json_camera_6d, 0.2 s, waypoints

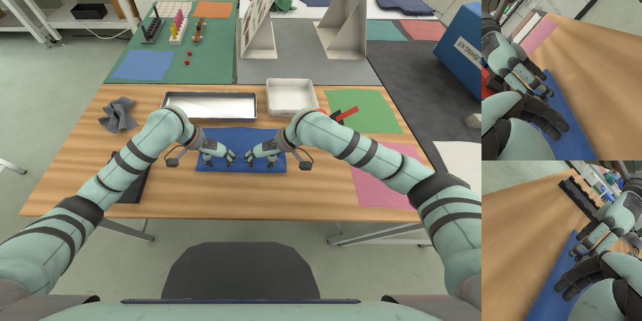R 61 14 563, -2 52 86, -99 -10 4, 43, tips 12 11 105, 18 67 105, 3 68 105. L -66 12 565, 3 52 86, -100 5 0, 43, tips 12 -12 104, 18 -67 105, 4 -68 105. Base. Head 0 52. Camera 1349, 0 -51 -86
{"right": {"position": [0.061, 0.014, 0.563], "rotation": [-0.104, 0.851, -0.514, -0.994, -0.097, 0.040], "gripper": 0.043, "thumb": [0.012, 0.011, 0.105], "index": [0.018, 0.067, 0.105], "middle": [0.003, 0.068, 0.105]}, "left": {"position": [-0.066, 0.012, 0.565], "rotation": [0.038, 0.854, -0.518, -0.999, 0.047, 0.004], "gripper": 0.043, "thumb": [0.012, -0.012, 0.104], "index": [0.018, -0.067, 0.105], "middle": [0.004, -0.068, 0.105]}, "base": [0.000, 0.000, 0.000], "head": [-0.001, 0.900]}

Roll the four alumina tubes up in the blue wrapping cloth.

{"right": {"position": [0.061, 0.017, 0.569], "rotation": [-0.104, 0.852, -0.514, -0.994, -0.097, 0.039], "gripper": 0.044, "thumb": [0.013, 0.011, 0.105], "index": [0.018, 0.067, 0.105], "middle": [0.004, 0.068, 0.105]}, "left": {"position": [-0.066, 0.015, 0.571], "rotation": [0.039, 0.855, -0.518, -0.999, 0.047, 0.004], "gripper": 0.043, "thumb": [0.013, -0.011, 0.104], "index": [0.018, -0.067, 0.105], "middle": [0.004, -0.068, 0.105]}, "base": [0.000, 0.000, 0.000], "head": [0.000, 0.899]}
